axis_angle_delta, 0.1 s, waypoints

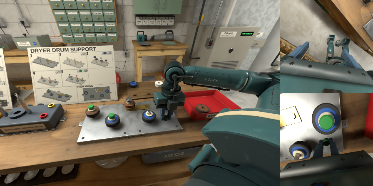R 306 -346 31, -1 1 -100, -47 -88 0, 21. L 309 271 302, 0 1 -100, 0 -100 -1, 110. Base. Head -37 34. Camera 100 -53 389, 66 -49 -56, -60 -80 0

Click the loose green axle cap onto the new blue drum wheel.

right position: 0.0 0.0 2.0; rotation: 0.32 -0.38 0.87 0.3; gripper: 0.0
left position: 0.0 0.0 0.0; rotation: -0.91 -0.42 -0.04 0.4
base: 0.0 0.0 0.0
head: 0.1 0.0
